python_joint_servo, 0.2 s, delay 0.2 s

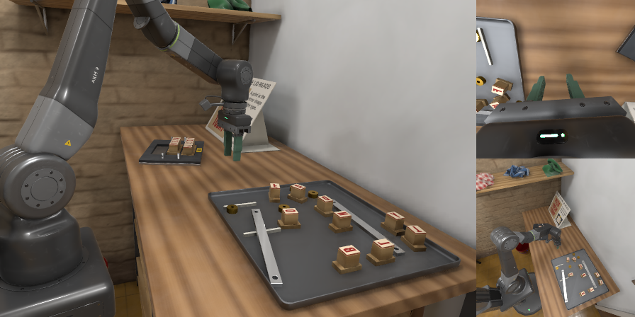R joints -19 34 82 0 65 21, 554 102 84, 0 0 -100, 3 100 0, 43. Torso joints 444. Base. Camera 78 -677 365, 51 80 -31, 85 -52 5
arm.servo_j([-0.332, 0.588, 1.431, 0.000, 1.126, 0.359])
arm.gripper.move(0.043)
torso.move(0.444)
base.move(0.000, 0.000, 0.000)

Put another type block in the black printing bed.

arm.servo_j([-0.133, 0.607, 1.400, 0.000, 1.133, 0.553])
